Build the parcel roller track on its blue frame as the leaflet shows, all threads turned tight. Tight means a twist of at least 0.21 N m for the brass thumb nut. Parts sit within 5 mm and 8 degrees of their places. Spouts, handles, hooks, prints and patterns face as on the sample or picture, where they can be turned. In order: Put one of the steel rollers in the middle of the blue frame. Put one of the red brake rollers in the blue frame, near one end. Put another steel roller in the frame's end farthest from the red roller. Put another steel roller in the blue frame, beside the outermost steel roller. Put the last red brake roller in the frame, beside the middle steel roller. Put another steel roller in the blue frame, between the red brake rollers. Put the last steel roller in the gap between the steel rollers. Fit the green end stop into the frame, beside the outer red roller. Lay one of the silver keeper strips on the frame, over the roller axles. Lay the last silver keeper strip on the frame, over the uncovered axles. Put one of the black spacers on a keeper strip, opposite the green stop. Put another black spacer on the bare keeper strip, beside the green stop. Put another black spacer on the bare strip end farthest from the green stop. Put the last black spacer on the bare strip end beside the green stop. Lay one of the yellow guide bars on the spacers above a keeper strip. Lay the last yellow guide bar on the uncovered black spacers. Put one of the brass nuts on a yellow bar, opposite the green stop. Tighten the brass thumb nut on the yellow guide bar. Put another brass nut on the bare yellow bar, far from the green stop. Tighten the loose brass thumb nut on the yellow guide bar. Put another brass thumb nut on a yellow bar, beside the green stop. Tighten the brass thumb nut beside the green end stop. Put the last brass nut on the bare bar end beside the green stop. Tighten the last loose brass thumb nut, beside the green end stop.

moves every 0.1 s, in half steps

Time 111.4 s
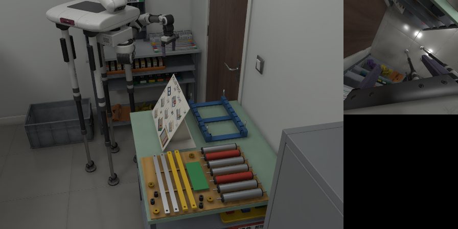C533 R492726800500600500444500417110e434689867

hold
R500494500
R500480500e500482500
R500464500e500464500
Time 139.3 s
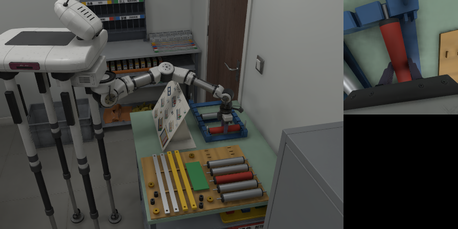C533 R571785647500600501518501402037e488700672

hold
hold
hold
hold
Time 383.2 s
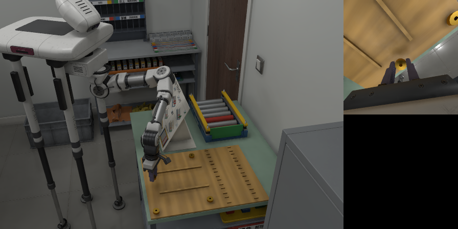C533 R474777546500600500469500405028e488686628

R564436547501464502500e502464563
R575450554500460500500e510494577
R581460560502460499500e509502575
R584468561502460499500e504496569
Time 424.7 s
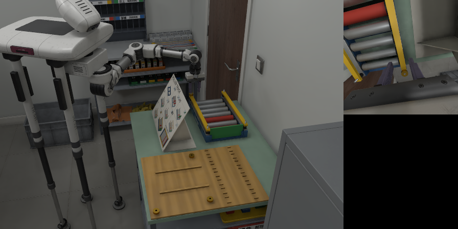C533 R531752706500600501402500478042e444691728

R522486390500482500500e549488469
R522490390500482500500e551490465
R521492388500482500500e551486460
R521494388500482500500e554490457
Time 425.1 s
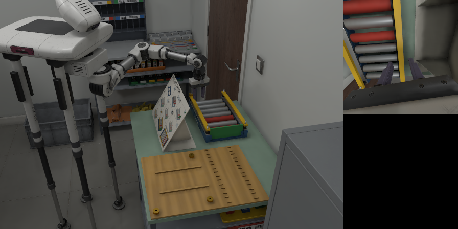C533 R536749680500600501407500464042e455689720

R522494390498482501500e553496455
R522496390497482499500e554496450
R521498388499482498500e554496445
R515498389500482500500e552494442
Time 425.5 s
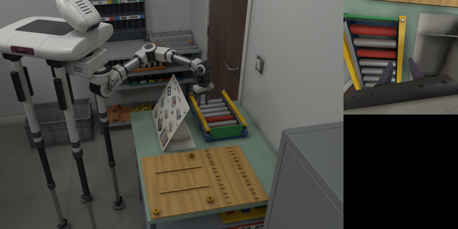C533 R541748657500600501412500452042e466687710

R508500390500482500500e548494442
R501502390500482500500e543496442
R496502388500484500500e542494438
R492500386500484500500
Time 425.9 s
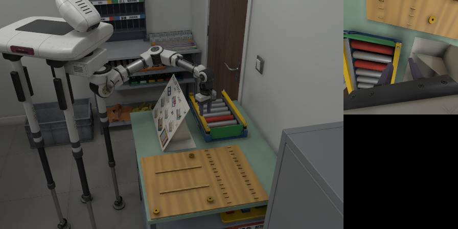C533 R541748634500600501419500442042e476686697

R490500387500482500500
R485502390497482499500e534496433
R480504392497482499500
R467504395500482500500
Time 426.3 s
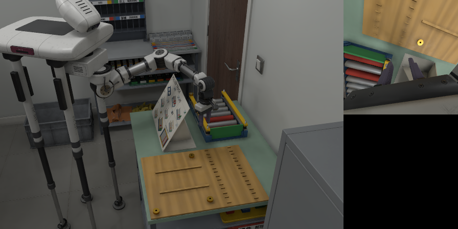C533 R539749614500600501426500433042e483686684

R457504396500482500500e522498440
R450504400500482500500e517492443
R448504401500482500500e515492439
R448506401500482500500e515496435
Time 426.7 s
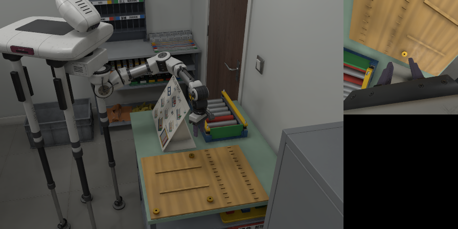C533 R528750590500600501437501423042e487685671

R448508401498482501500e513498431
R446510402498482501500e512502430
R446510402500482500500e509502424
R446510402500482500500e505500422
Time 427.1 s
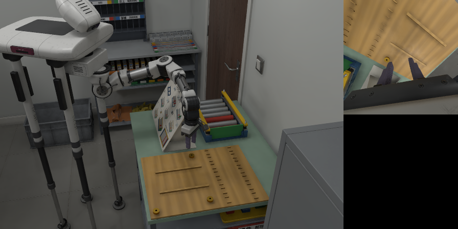C533 R517752569500600501447500415042e490685656

R446512402499482498500
R444514403499484498500
R444518403500484500500e495510416
R447518404498482501500e490510412
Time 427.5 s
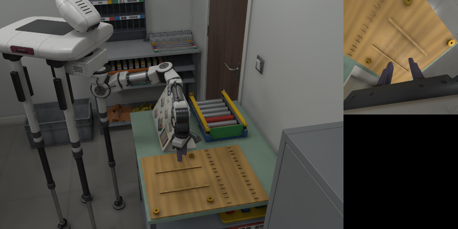C533 R506755549500600501458501409042e490686638

R447520404498482501500e486512412
R447524404500482500500e480516410
R445526405500482500500
R446532406499482498500
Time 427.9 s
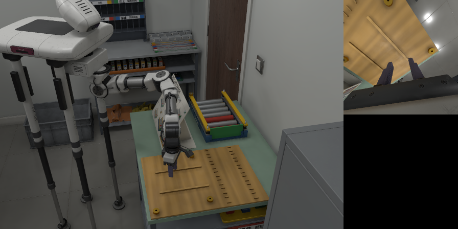C533 R496758532500600501469501405042e486689619

R450536409499482498500
R451546411500482500500e460532415
R454554416498482501500e458538416
R460566426497484499500e460542426
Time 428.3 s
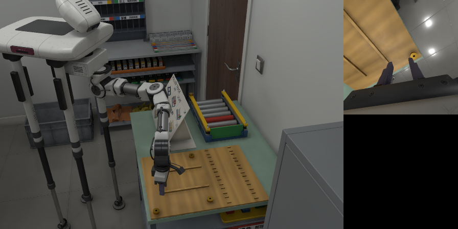C533 R484768511500600501483501401042e478697601

R468574442499484498500e462548439
R479566461500486500500e470540457
R488548479498490501500
R496524493
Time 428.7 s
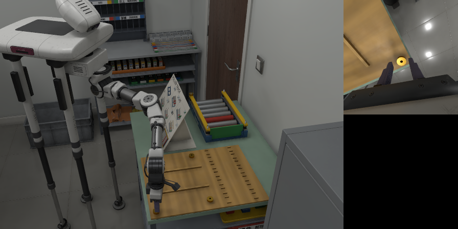C533 R479781502500600500493500400042e472705591

hold
hold
hold
R496502500
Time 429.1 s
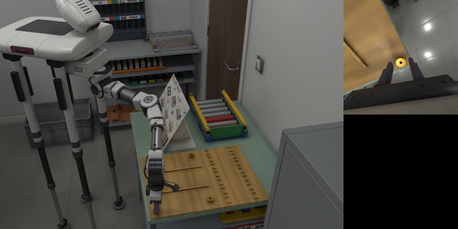C533 R479783502500600500493500400042e472706591

R492508502
R492520502502502499500
R494530501
R496528500
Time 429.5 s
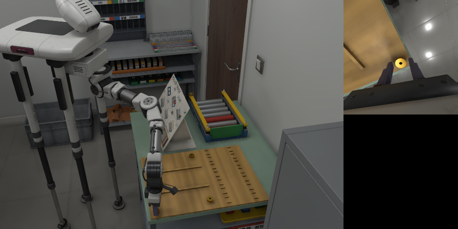C533 R477786502501600500492501400042e471708591

R498518501
R500508500
hold
hold
R500500500500500500477
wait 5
